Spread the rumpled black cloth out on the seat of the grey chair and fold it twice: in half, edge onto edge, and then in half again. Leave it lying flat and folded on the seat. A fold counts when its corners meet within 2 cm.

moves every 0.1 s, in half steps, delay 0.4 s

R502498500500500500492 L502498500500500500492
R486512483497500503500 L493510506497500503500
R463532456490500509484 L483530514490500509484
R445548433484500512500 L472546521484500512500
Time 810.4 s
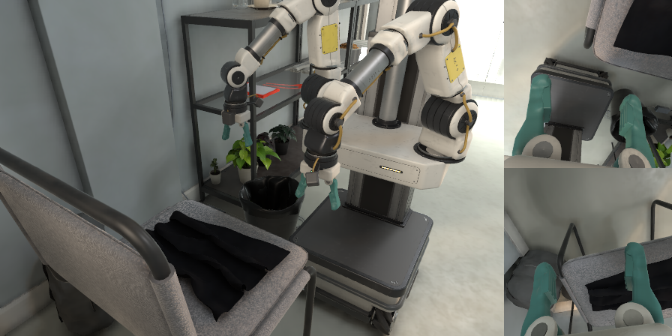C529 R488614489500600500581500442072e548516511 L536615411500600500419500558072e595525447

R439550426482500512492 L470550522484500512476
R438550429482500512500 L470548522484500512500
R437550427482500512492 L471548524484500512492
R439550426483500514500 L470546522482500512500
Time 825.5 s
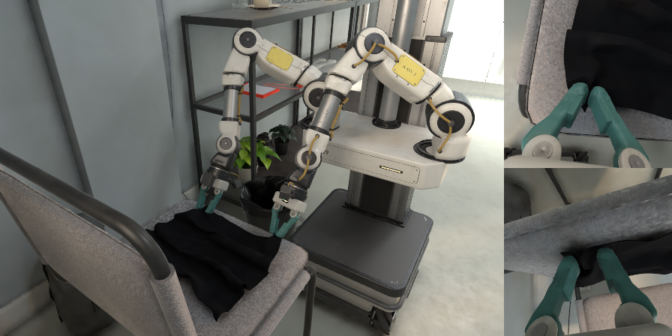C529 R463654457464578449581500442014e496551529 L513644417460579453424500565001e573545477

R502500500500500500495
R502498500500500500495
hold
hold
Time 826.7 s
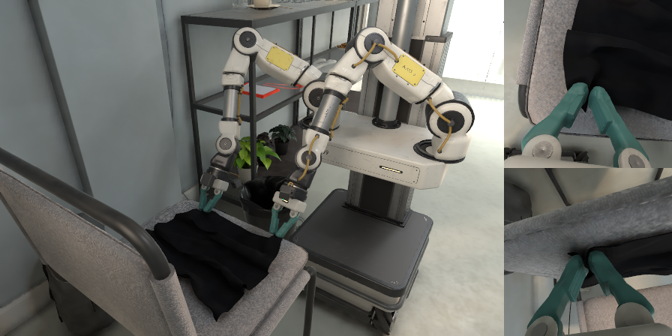C529 R463654458464579450581500442002e497550528 L513644417460579453424500565001e573545477

R471388480490510509500 L483414479490500509500
R470388476490510509500 L480412476490500509500
R467390473490512509500 L479412472490500509500
R466394469490512509500 L478414470490500509500
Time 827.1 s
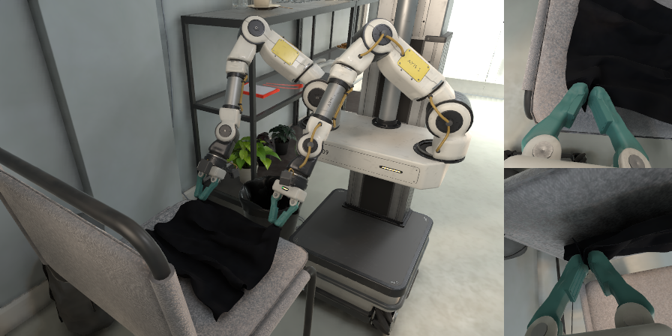C529 R460640457459575449579501438002e504541529 L512632416457576451425500566001e578539478

R467400465490510509500 L476416467490500511500
R469404464490510511500 L476418467490500511500
R468404460488510511500 L475416463488502511500
R467406457489510513500 L474416461486504512500
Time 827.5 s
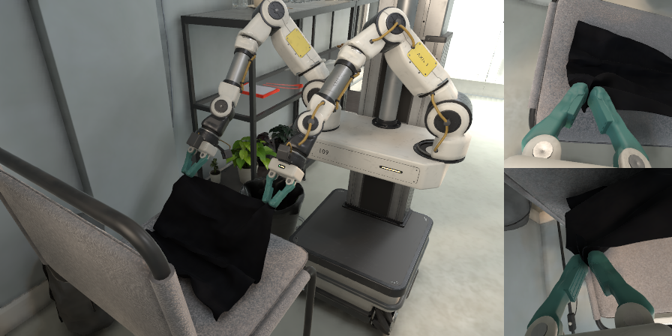C529 R454618452451570447574501432002e516528524 L508615411453570446425500566001e584533478

R464406451487510515500 L468412454485506514500
R460406444486510518500 L463410447485506516500
R456406438486508518500 L456408438485506516500
R453408431486508518500 L451408432483508516500
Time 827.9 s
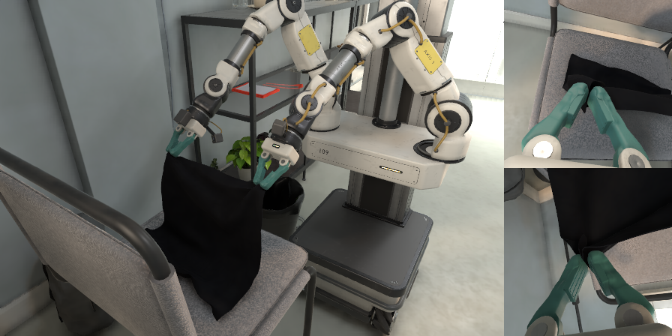C529 R447599445443563447569500427002e525522516 L503598404448563442425500566001e587530475

R450416430486508518500 L448416428483508516500
R448426428486510518500 L447426426483508516500
R447440426486510520500 L447440424483508516500
R444452421486510520500 L444452421483510516500
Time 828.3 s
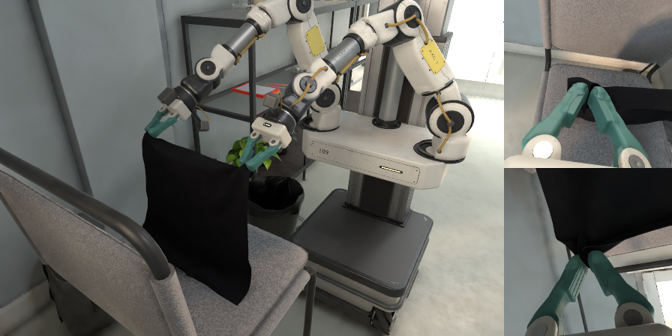C529 R439580434434551445564500423002e529521507 L495581394441551438428499569001e587529469

R439466418488510519500 L439466418486510518500
R439476416488508519500 L439474416486510518500
R459492434493506514500 L458494436491508513500
R480514468 L482514467
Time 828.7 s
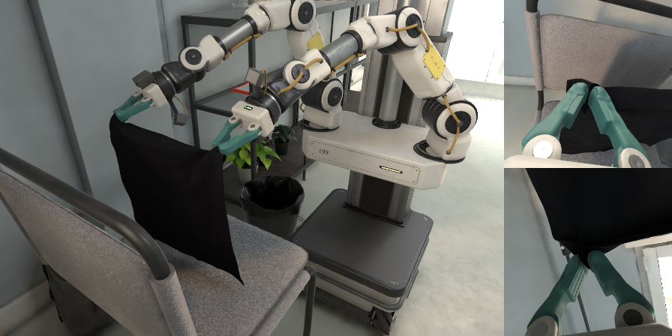C529 R428565419426538445559499419002e528525493 L484566379433538436431500573001e582533457

R500548500501504498500 L502546501502500500500
R509580520506502490500 L513578520508496492500
R520592532509500486500e479488532 L522592530513492487500
R528586541512498483500e484482537 L529586536515488484500
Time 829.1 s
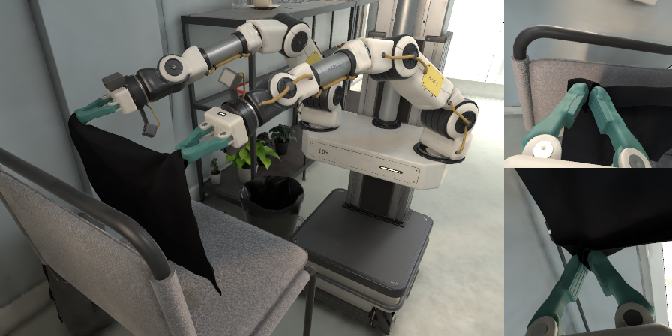C529 R416561404419525447555500416002e523537476 L473561363426525438436500577001e576544440

R536580549512498483500 L536578549515488486500
R543580558512498481500 L545578557515488486500
R549580566512498481500 L550580564515486484500
R552580572512498481500 L553578567515486484500
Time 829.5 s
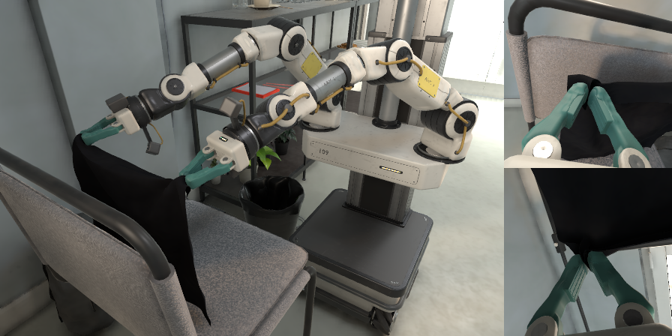C529 R418574405420530449554500416002e520537478 L474574365428531438434500575001e574545444

R553582576512496483500 L555580573517486484500
R553580576512496483500 L555580573517488486500
R553582574514498480500 L554580571517488486500
R550582572514498480500 L554580569515488486500
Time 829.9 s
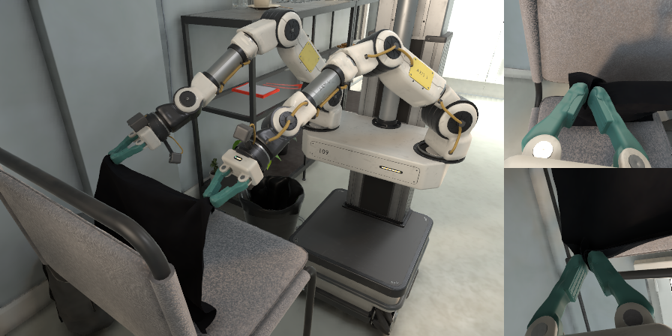C529 R426590416425544451555500416002e519532487 L482590376437544436428499570001e572543457

R550586572512498483500 L552584570515490486500
R553586576512498483500 L553588574517492486500
R555586575512496483500 L555588573518492488500
R553584574512496483500 L555586573516492488500
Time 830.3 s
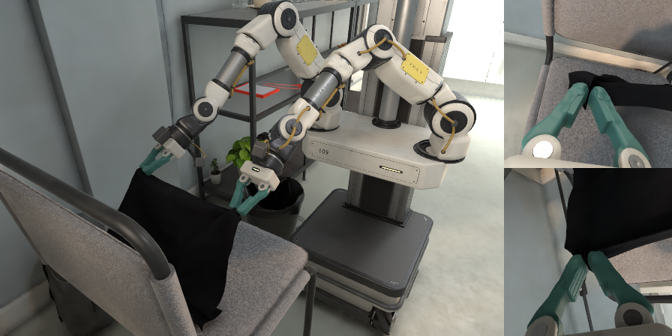C529 R436606430432556453557500418002e518529497 L493606390447556436423499563001e573542469

R552584572510496483500 L552582572516492488500
R549578568511496485500 L549578568518492488500
R546570561511496485500 L546570561516492488500
R539562552511496487500e475520523 L542562554514492490500
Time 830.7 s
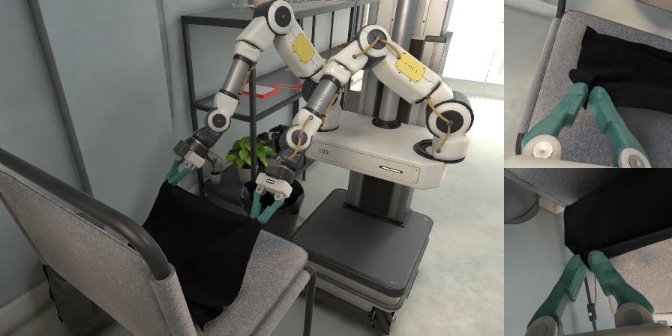C529 R447623445440567457558500419002e515529503 L503623404456567440419499558001e574544479

R536554547510496489500 L536554547513494493500
R533548543508498492500 L533548542509494494500
R530542538506498492500 L528544539507496494500
R524536531504496493500 L524536533507496496500
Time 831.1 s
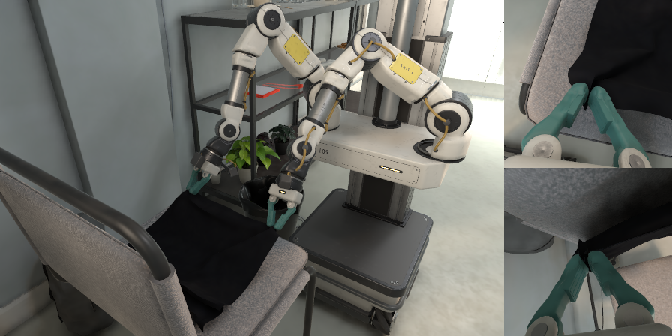C529 R456639458449576460561500421002e510532510 L513639418465576446416500554001e574547485

R515522519 L515522519
R506508509 L508508508
R502498501502500500500 L502500501
hold
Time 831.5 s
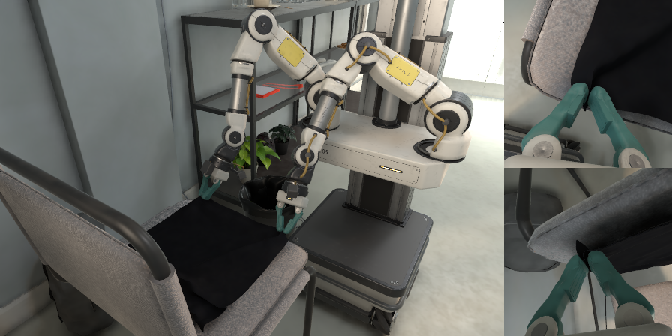C529 R463649467454581464563500422002e505536513 L519650427471581449414500550001e574550488

hold
hold
hold
hold
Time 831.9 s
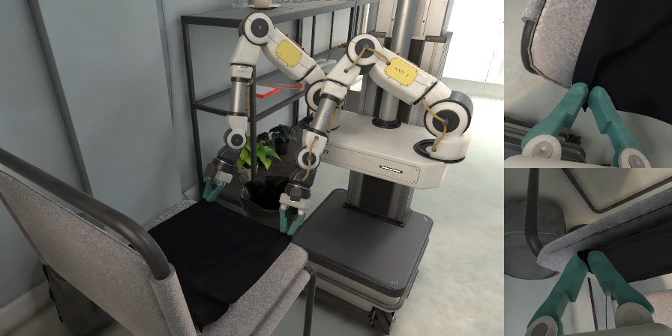C529 R465652469457583464564500423002e504538515 L521653429472583451413500549001e574551489

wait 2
R512496518 L512496516502500500500
R523496536502498500500 L524494533
R529494544501498498500 L533494542503500497500
R527494545501498498500 L533494542503502497500
R527494543501498498500 L531494542503502497500
R526494541501498498500 L528494539
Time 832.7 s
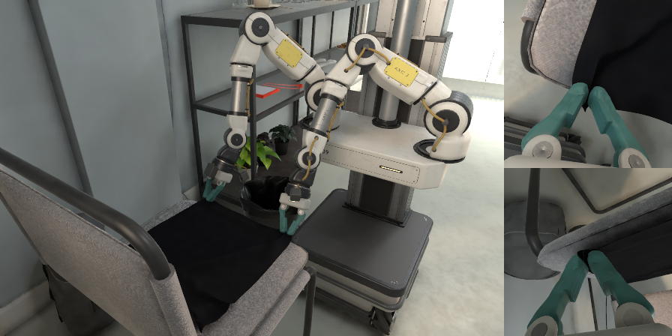C529 R465652470457583465563500423002e504537515 L522653430472583452413500549001e574550489

R517496527 L520496524502500500500
R509498510
R502500500502500500500 L502500500
L500500500
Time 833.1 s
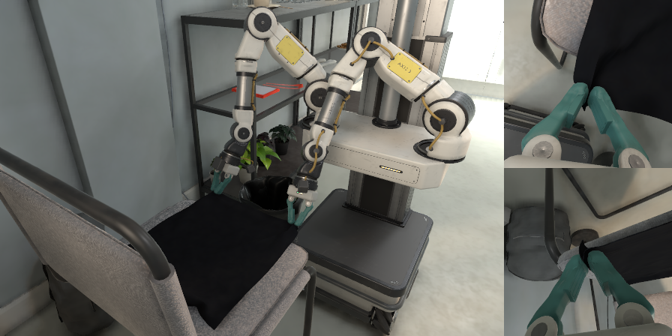C529 R471651479459584465565500424002e507535522 L528652439473584454414500550001e580547494

hold
hold
hold
hold
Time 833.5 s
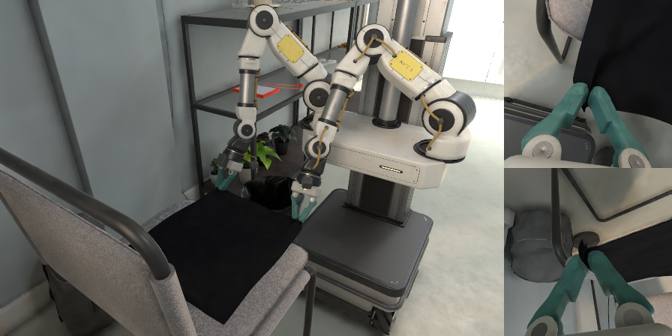C529 R473651483459585465565500424002e509534524 L530651442473585454414500550001e582546496

Le497494488
hold
Le496490482
hold
Le495488481
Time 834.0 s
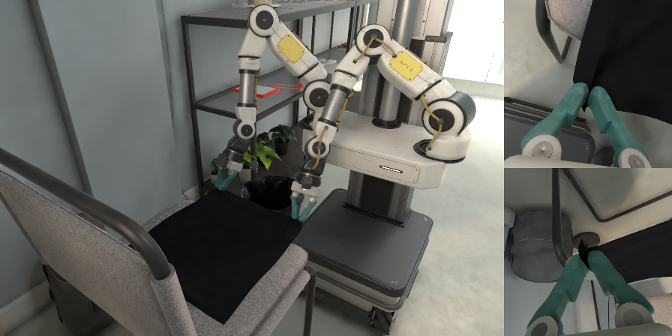C529 R473651483459585466565500424002e509534524 L530651442473585454414500550001e582546496

Le496488476
Le496486474
Re500504510 Le496490476
Re498508525
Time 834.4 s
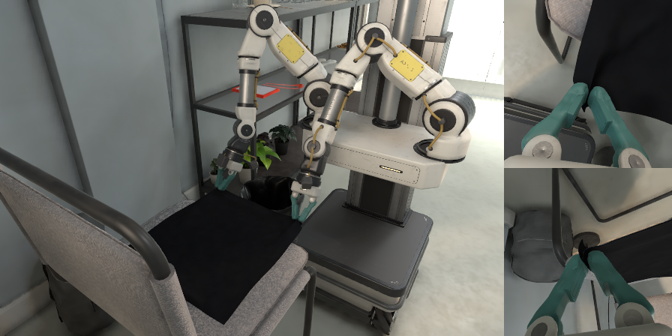C529 R473651483459585466565500424002e509534524 L530651442473585454414500550001e581544493

Re497514538
Re496516544
R500498502e497518546
Re497522548
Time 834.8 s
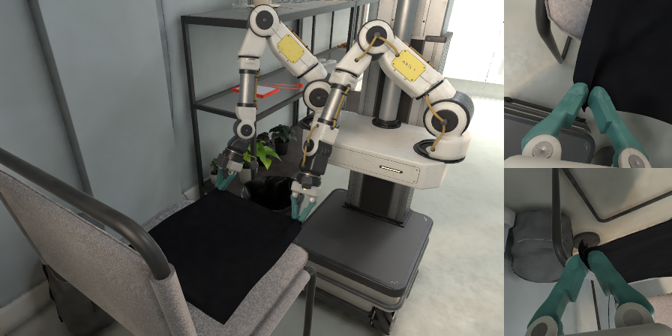C529 R473651483459585466565500424002e509534524 L530651442473585454414500550001e580542489

Re499524548
Re499526548
Re501530549
Re502534553
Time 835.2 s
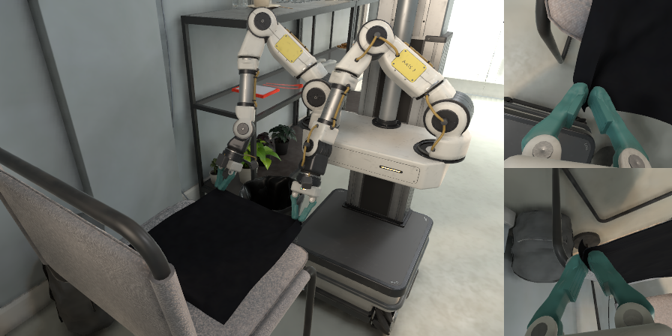C529 R473651483460585466565500424002e508537532 L530651442473585454414500550001e580542488

Re503540555
Re505544556
Re508552560
Re510560559
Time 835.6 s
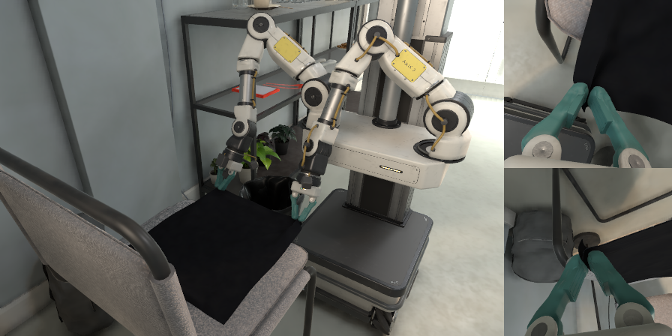C529 R473651483460585466565500424002e508542542 L530651442473585454414500550001e580542488

R502498500e512568559
Re519578561
Re522590558
Re527596553
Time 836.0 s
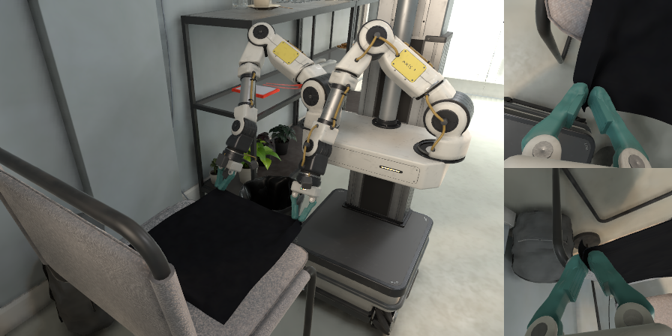C529 R473651483460585466565500424002e509550553 L530651442473585454414500550001e580542488

Re529600542
Re534608537
R499482496499500502500e531578526 L499480496498500500500
R495440487495500505500e515520513 L495438487495502503500
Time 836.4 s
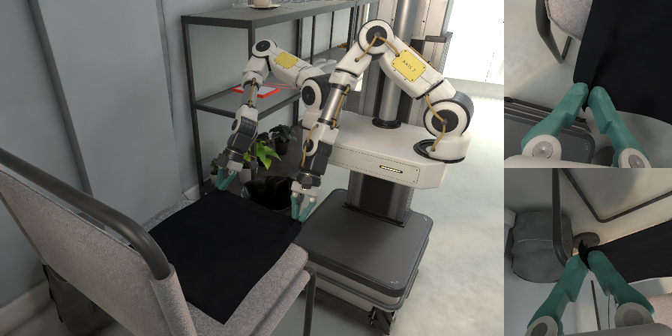C529 R473651483460585465565500424002e513566564 L530651442473585454414500550001e580542488

R492398477494498508500 L492400477491504506500
R492382473492496510500e501454498 L492384473489504507500
R492384473490496511500e504464501 L492384475487504507500e567438455
R490386476490498511500e504472499 L490384478487502507500
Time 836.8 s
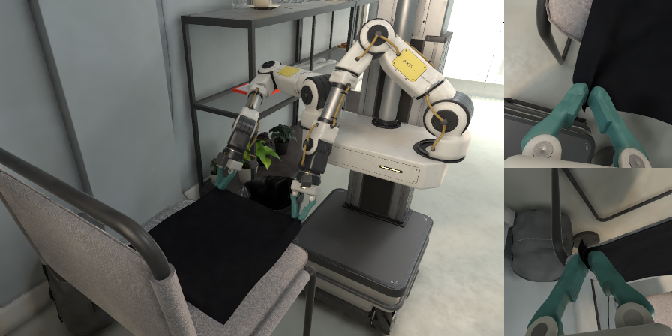C529 R472649482459584465565500424002e519585572 L530649441473584454414500551001e581541488

R490386478490498511500e502486500 L490386478487502507500
R491384480490498511500e500488498 L491386480487504507500
R492386483492498510500e497482495 L492386483489504505500
R492384485494498508500 L493384487491504504500
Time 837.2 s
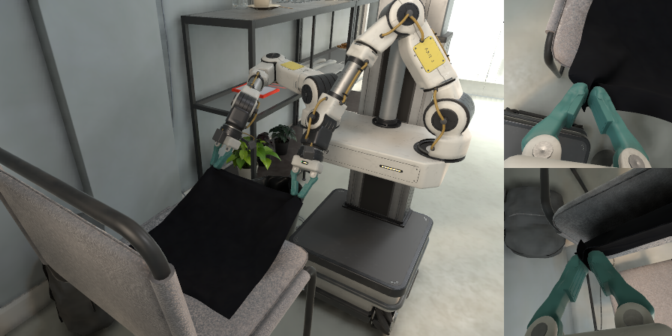C529 R471629478455580460566500425002e520578572 L528629437468580450415499553001e592527480

R493378487495498505500 L493378489493504504500
R495378489495500505500 L494378491495504503500
R496378491495500505500 L494378493495504503500
R495384489495500505500 L494386493495504503500
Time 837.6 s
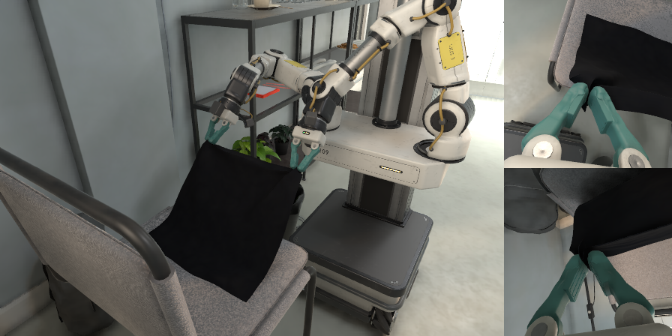C529 R469603474450574455567500426002e520574572 L526604433463574444417500556001e607519471

R493394487495500505500 L493394489495504503500
R492412485495500505500 L493412487495504503500
R489428482495500505500 L490428484495504503500
R483446471495500505500 L481446474493504506500
